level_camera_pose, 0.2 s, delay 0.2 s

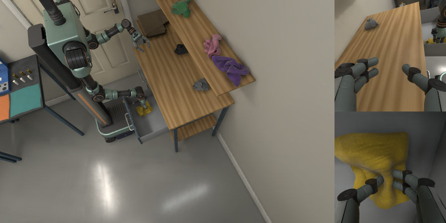R -301 1503 800, 0 100 0, -52 0 86, 15, tips 0 -20 144, 12 11 146, -12 11 145. L -256 1188 1176, 59 57 -57, -80 34 -49, 44, tips 0 31 145, 12 -30 147, -12 -30 146. Base. Camera 2148, -6 90 44, 100 6 0
R425876450500600500448500586015t500500500i500500500m500500500 L436797544559557443420534451044t500500500i500500500m500500500 B500500500

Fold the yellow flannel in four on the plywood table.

R425874450500600500448500586000t500520491i500485493m500486494
